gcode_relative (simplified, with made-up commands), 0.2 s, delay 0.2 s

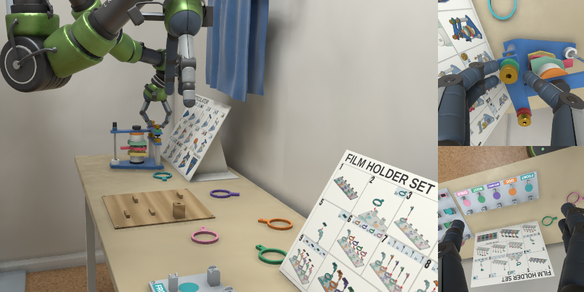R 301 -469 401, 0 1 -100, 14 99 1, 126, tips 0 -75 146, 12 74 147, -12 74 147. L 499 532 171, 3 0 -100, -93 37 -3, 33, tips 0 25 145, 12 -24 147, -12 -24 147. Base. Camera 87 -1195 481, 35 91 -22, 93 -35 3

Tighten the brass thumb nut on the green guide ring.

T1 G91 G1 X-0.1 Y0.3 Z0.2
T2 G91 G1 X0.4 Y-2.2 Z-0.2 A-0.1 B-0.2 C22.9 S32.5
